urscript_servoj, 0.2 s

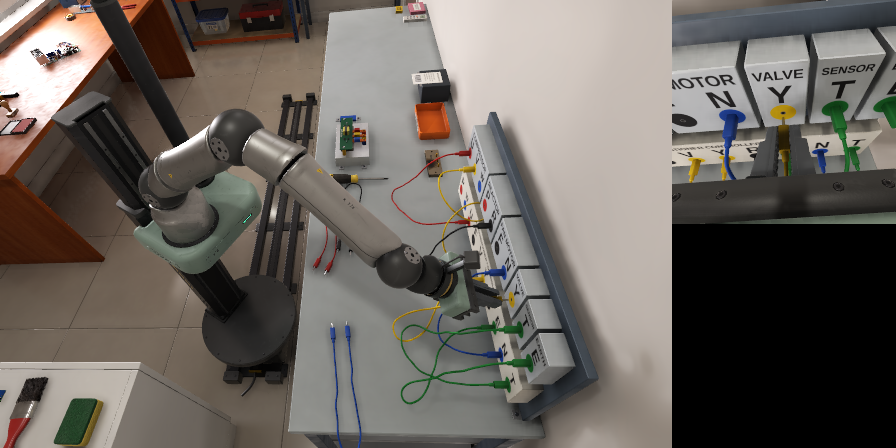R joints -10 49 -15 71 -99 -31 -88, 837 113 1038, 70 41 -58, 51 -86 0, 11. Torso joints 532. Base. Camera 809 -284 1710, -39 48 -79, 84 53 -10
servoj([-0.1801, 0.8507, -0.2610, 1.2427, -1.7342, -0.5473, -1.5285])
rq_move(230)
set_torso([0.532])
set_base([0.000, 0.000, 0.0000])

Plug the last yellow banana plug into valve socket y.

servoj([-0.1856, 0.8648, -0.2689, 1.2157, -1.7466, -0.5509, -1.5045])
rq_move(255)
set_base([0.000, 0.000, 0.0001])
